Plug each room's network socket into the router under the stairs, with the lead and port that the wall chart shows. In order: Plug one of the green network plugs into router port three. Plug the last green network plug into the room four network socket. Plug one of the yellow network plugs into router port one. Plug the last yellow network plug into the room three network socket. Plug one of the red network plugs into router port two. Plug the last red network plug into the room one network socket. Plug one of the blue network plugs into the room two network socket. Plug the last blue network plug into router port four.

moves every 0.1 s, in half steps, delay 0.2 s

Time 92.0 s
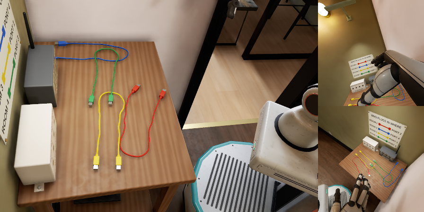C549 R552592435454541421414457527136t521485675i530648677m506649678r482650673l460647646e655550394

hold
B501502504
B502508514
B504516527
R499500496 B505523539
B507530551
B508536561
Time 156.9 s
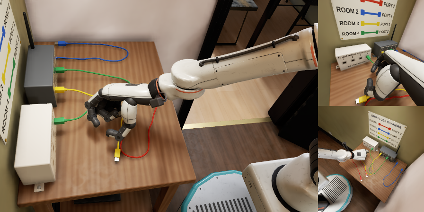C549 R489666356471586459413494549012t524543654i525591656m509562605r486557594l470555584e617553343

R538520457498464494500
R528530471495468491500
R516536482495472491500
R505532493497478492500
R500524497498486494500
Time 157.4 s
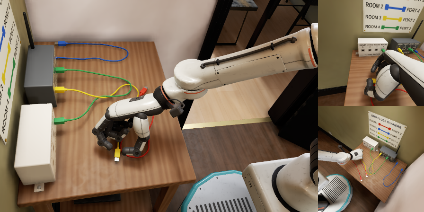C549 R498671346489587452402500522012t524543654i525591656m509562605r486557594l470555584e615553344

R499514498498492497500
R500506500
hold
hold
hold
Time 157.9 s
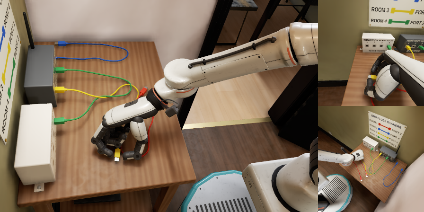C549 R499676345497586449401503512012t524543654i525591656m509562605r486557594l470555584e608556348

hold
R500508500501500502500
R500518500
R501516502
R501506504
R500502513
R500500520
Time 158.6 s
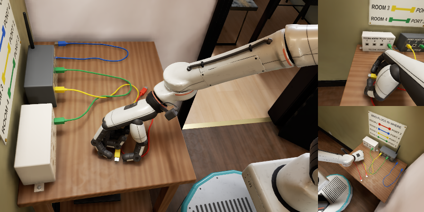C549 R499679345496586450401503512012t524543654i525591656m509562605r486557594l470555584e606557348

R501498524
R502498522
R501498514
hold
hold
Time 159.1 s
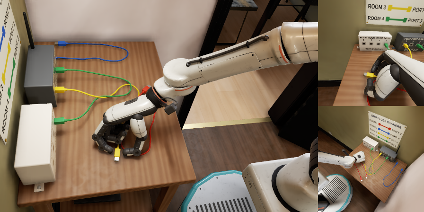C549 R499680350496586450401503512012t524543654i525591656m509562605r486557594l470555584e605558350

hold
hold
R502498499502502499500t500502500i500498500
R501498502502504499500t500504500i500496500
Rt500504500
Rt500503500i500496500
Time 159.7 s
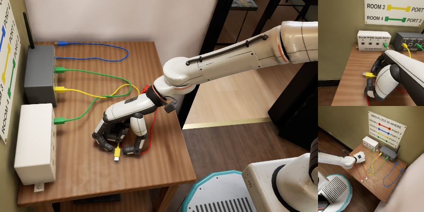C549 R499680351496587450401503513012t524543654i525591656m509562605r486557594l470555584e605558350

Rt500502500i501496500
R502498499t500502500i501496500
Rt500503500i501495500
Rt500503500i500496500
Rt500499500i499500500
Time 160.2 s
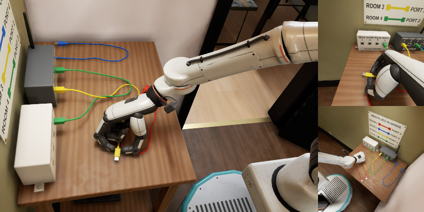C549 R499679351496587450401503514004t525548655i526585656m509562605r486557594l470555584e606557350

Rt501505497i501495497m500500498r500501498l500501499
Rt501511494i502490494m500499495r500500496l500500496
Rt502515493i503486492r500500496l501500496
Rm500500495r500500496l501501496
Rt501515494i502486493m500500495r500500496l501501496
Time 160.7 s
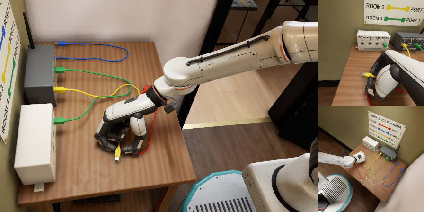C549 R499679351496587450401503514001t525550653i526582656m509561603r486557592l470556583e606557350

Ri502485493r500501496
Rm500500496r500501496l500501497
Rm500500496r500501496l500501497
hold
Ri503485492m500501496r500501496l500501497
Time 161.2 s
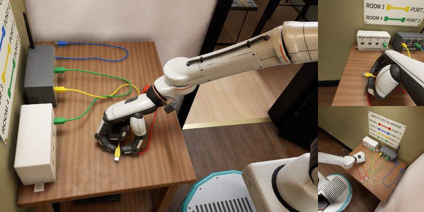C549 R499679351496587450401503514000t524550654i526582656m509561596r486557586l470557577e606557350

R500490500501504502500
R500480500502506503500
R500466500505510506500m500502498r499502498l500501499
R499454498506516508500
R494448499505522509500
